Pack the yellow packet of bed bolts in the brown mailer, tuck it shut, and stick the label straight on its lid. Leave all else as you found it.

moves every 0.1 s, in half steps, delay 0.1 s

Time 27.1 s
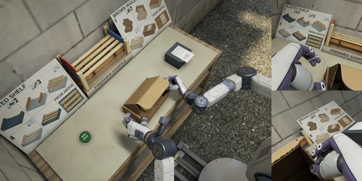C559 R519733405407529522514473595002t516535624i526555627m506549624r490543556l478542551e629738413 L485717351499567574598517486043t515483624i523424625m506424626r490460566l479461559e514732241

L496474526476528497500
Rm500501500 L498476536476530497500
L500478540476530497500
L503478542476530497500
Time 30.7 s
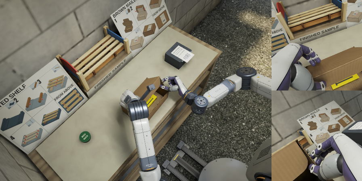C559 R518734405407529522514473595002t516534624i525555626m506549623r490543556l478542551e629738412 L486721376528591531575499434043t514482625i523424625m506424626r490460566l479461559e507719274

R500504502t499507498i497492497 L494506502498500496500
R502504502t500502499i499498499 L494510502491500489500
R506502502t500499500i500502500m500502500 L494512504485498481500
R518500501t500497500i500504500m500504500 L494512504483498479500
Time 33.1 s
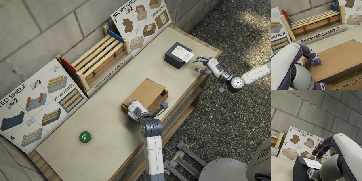C559 R568735434428550548475417550030t515524624i524570625m506569625r490540566l478539560e685717427 L492734371512589544574522436045t514485624i523427625m507422624r490459560l479460554e511731259

R517526549527498480500
R514522539521498483500
R510516527515498487500
R505508516
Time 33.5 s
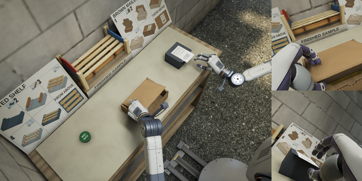C559 R572740443434550556464414535030t515524624i524570625m506569625r490540566l478539560e690714426 L492734371512589544574522436045t513485624i523427625m507422624r490459560l479460554e511732259

hold
R496502502
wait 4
R494504502
hold
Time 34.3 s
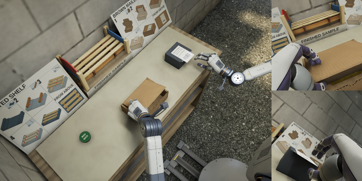C559 R573740444435550557462413533030t515524624i524570625m506569625r490540566l478539560e691713426 L492734371512589544574522436045t513485624i523427625m507422624r490459560l479460554e511732259

hold
hold
R491504511t500505500i500495500m500495500 L504516498t502491499m499502500
R483506517 L510518493498498496500t502497500i500495500m499498501r500500502l500500501
R471508524i500494500m500495500 L511520491t502506500i500488500m499493501l500500503e501502484
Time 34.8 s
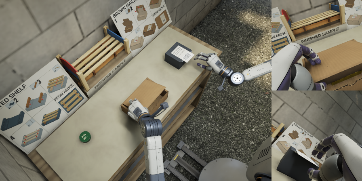C559 R571740445435550557462413533026t515526624i524567626m506567625r490540566l478539560e690714426 L492734371512589544574522436046t514484624i523427625m507420624r490459560l479460554e511732258

R466508528t500504500i500494500m500495500 L512520493500498496500t501511500i500485500m499492501r500502504l500500503
R466508530t500504500i500494500m500495500 L508518496t501510500m499493500r500502504l500500503
R472506526t500504500i500494500m500495500e472502506 L502518498m499495500
R477504519t500504500i500494500m500495500e478500505 L500520498t500502500r500500502
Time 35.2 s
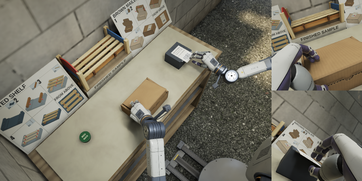C559 R566742450435550557462414533015t515531624i524561626m506561625r490540566l478539560e686715427 L494736369512589545574522437067t515494624i523413625m507411625r490461564l478460557e512733256

R483504513t500504500i500494500m500495500e484502503 L498526500m499499501r500499502l501501502
Rt500504500i500494500m500495500e492504500 L498526500
Rt500504500i500499499m500495500 L498524500l500501501
Rt500504500i500500499m500501500 L498520500m499500501
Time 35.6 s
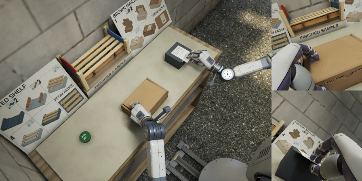C559 R563742453435550557462413533004t515535624i524555626m506555626r490540566l478539560e682716427 L494739369512589545574522437070t515496624i523411625m507409625r490460566l479461560e512734255

Rt499505500m500501499 L496516502m499501501
Rt500506500 Lm499502501
Rt500504500
Rt500505498i499497499m500496499r500500499l501500499
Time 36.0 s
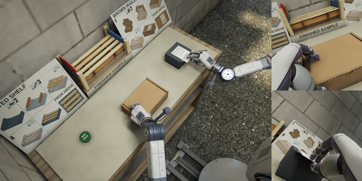C559 R563742453435550557462413533003t515539625i524556626m506556625r490540566l478539560e683716427 L494741369512589545574522437070t515496624i523411625m506409626r490460566l478461560e513734255

Rt501509496i498494498m500494498r500500497l501500497 Lm499502500
hold
R498502502r500500497l501500497 L498504500t500495500i500505500m500505500
R498500502t500506498m499495498r500500497l501501497 L498494500
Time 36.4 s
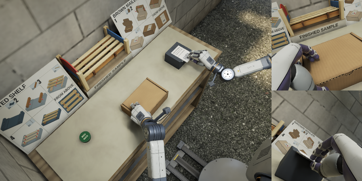C559 R563742453435550557463413533000t516541624i523555625m507555625r490540563l479539557e682716427 L494741369512589545574522437070t515496624i523411625m506409625r490460566l478461560e513734255

R498492502 L496478498t500495500i500505500
R498482502r500500497l500500498 L494462498500502496500t500495500i500505500m500505500
R498470504r500501497l500500498 L486452493501504490500i500505500m500505500
R496460504 L475456483503508484500t500496500i500505500m500505500
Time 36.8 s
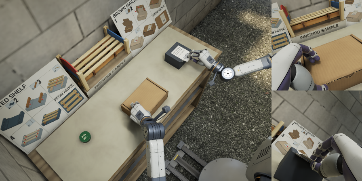C559 R562740453435550557462414533000t515541624i523554625m506554625r490540560l479539554e683714428 L494736369514589544574520436057t515489624i523418625m506416626r490460566l478461560e511731256

R498452502502500502500 L466460476505512478500t500496500i500505500m500505500
R498448500502500504500t500506498i500497499r500501498l500501498e506478504 L460464472506516472500t500496500i500505500m500505500
R498448496504500506500 L458466470506518470500t500496500i500505500m500506500
R494448492506500508500 L458470470504518470500t500496500i500505500m500506500
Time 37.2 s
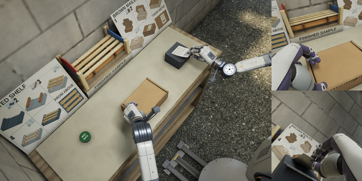C559 R562730453434548557464412532000t515541624i523553625m506553625r490541557l479540552e684711428 L488728364533583545571510430046t515485624i523425625m506422626r490460566l478461560e510727254

R485454477511500511500r500501499l500501499 L464474474504514474500t500496500i500505500m500506500
R469458458513500513500 L473478482505512480500t500496500i500504500m500506500
R454468439511500513500 L483488489503508488500t500496500i500504500m500506500
R444480429509500511500r499501499e426518506 Lt500496500i500504500m500506500
